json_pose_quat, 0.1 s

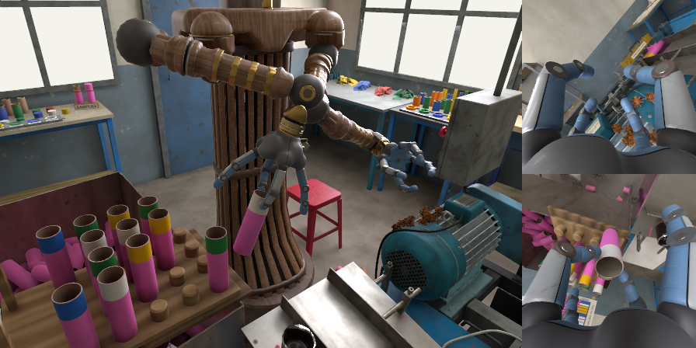R 646 -322 1143, -3 -38 -93, 94 -33 10, 46, tips 0 -32 178, 118 0 176, 0 33 178, -118 0 175. L 644 246 1085, 97 -26 0, -26 -97 0, 79, tips 0 50 179, 49 0 179, 0 -49 179, -49 0 179. Base. Camera 1322 -666 1598, -80 40 -45, 44 90 1
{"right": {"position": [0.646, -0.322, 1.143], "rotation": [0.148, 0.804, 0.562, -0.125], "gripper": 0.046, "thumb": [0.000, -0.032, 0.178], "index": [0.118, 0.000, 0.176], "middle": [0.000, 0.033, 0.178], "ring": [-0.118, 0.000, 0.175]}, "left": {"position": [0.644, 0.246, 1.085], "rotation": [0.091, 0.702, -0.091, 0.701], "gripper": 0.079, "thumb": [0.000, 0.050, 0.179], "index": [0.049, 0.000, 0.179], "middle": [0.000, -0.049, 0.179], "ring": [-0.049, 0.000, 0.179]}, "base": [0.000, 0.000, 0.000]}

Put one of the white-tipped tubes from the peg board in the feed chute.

{"right": {"position": [0.673, -0.285, 1.121], "rotation": [0.183, 0.763, 0.602, -0.148], "gripper": 0.031, "thumb": [0.000, -0.024, 0.176], "index": [0.116, 0.000, 0.177], "middle": [0.000, 0.022, 0.174], "ring": [-0.115, 0.000, 0.177]}, "left": {"rotation": [0.091, 0.701, -0.092, 0.701], "index": [0.050, 0.000, 0.179]}}
